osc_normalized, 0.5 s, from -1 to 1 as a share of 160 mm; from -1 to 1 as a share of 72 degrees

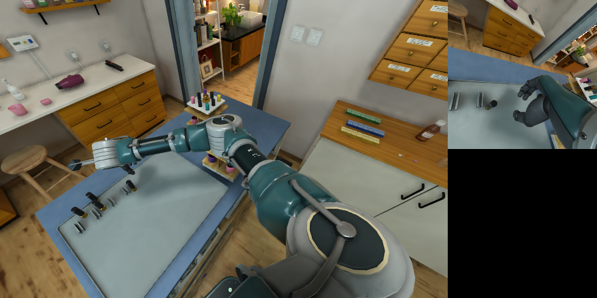R 676 -18 154, -1 -1 -100, 95 -33 0, 31, tips 15 24 125, 24 69 125, 6 70 126, -10 40 66, -21 39 59. Base. Head -39 48. Camera 159 -53 713, 50 -42 -76, -63 -78 2

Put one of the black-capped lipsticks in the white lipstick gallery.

[0.076, 0.203, -0.326, -0.003, 0.000, -0.080, 0.35, 0.000, 0.000, 0.000, 0.000, 0.000, 0.000, 0.000, 0.000, 0.000, 0.000, 0.000, 0.000, 0.000, 0.000, 0.000, 0.000, 0.000, 0.000, 0.000, 0.000]
